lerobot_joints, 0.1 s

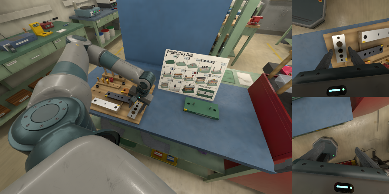R joints 67 53 -49 133 -85 115 -104, 439 -282 233, 0 0 -100, 0 -100 0, 128. L joints 85 65 -109 134 -107 91 -88, 381 385 57, -12 26 -96, -33 90 28, 66. Torso joints 740. Base. Head 42 48. Camera 113 53 642, 49 44 -75, 67 -74 0
{"right_j1.pos": 66.8, "right_j2.pos": 53.5, "right_j3.pos": -48.8, "right_j4.pos": 133.4, "right_j5.pos": -84.9, "right_j6.pos": 115.3, "right_j7.pos": -103.9, "right_grip.pos": 100, "left_j1.pos": 85.0, "left_j2.pos": 64.9, "left_j3.pos": -109.3, "left_j4.pos": 133.8, "left_j5.pos": -106.9, "left_j6.pos": 90.8, "left_j7.pos": -88.1, "left_grip.pos": 52, "t1.pos": 739.6, "forward.pos": 0.0, "left.pos": 0.0, "turn_left.pos": 0.0, "pan.pos": 42.1, "tilt.pos": 48.4}

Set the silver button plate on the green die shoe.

{"right_j1.pos": 66.8, "right_j2.pos": 53.5, "right_j3.pos": -48.8, "right_j4.pos": 133.4, "right_j5.pos": -84.9, "right_j6.pos": 115.3, "right_j7.pos": -103.9, "right_grip.pos": 100, "left_j1.pos": 83.0, "left_j2.pos": 65.3, "left_j3.pos": -110.1, "left_j4.pos": 133.0, "left_j5.pos": -109.5, "left_j6.pos": 89.2, "left_j7.pos": -88.6, "left_grip.pos": 52, "t1.pos": 739.7, "forward.pos": 0.0, "left.pos": 0.0, "turn_left.pos": 0.0, "pan.pos": 42.0, "tilt.pos": 48.4}
